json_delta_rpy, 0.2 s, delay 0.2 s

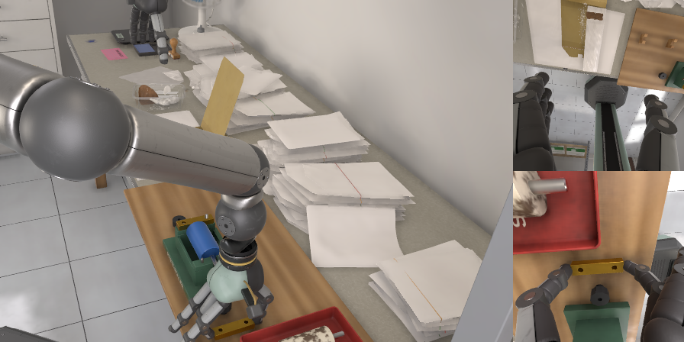R 471 -465 30, -1 0 -100, -100 6 1, 70, tips 0 -46 145, 23 101 130, 0 41 147, -23 98 133. L 544 133 320, 0 0 -100, 0 -100 0, 126, tips 0 76 145, 23 -74 147, 0 -74 147, -23 -74 147. Base. Camera 174 -1005 726, 43 73 -53, 88 -48 6

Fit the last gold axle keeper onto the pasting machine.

{"right": {"position": {"x": 0.2, "y": -0.3, "z": 15.0}, "grip": 0.43, "thumb": {"thumb_x": 0.0, "thumb_y": 1.4, "thumb_z": 0.0}, "index": {"index_x": 0.0, "index_y": -4.5, "index_z": 3.3}, "middle": {"middle_x": 0.0, "middle_y": -1.2, "middle_z": -0.6}, "ring": {"ring_x": 0.0, "ring_y": -1.3, "ring_z": 0.8}}}
